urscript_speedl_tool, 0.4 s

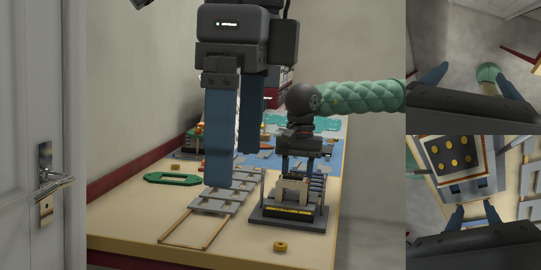R 249 362 1256, 0 100 -1, -96 0 28, 46. L 32 100 432, 0 100 0, 27 0 96, 110. Base. Camera 422, 1 19 98, 100 -4 0

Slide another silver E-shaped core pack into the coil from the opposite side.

speedl(in_tool([0.046, 0.003, 0.022, 0.00, 0.00, 0.00]), a=5) # right
rq_move(149) # right
speedl(in_tool([0.001, -0.001, 0.001, 0.00, 0.00, 0.00]), a=5) # left
rq_move(0) # left
set_base([0.000, 0.000, 0.002])
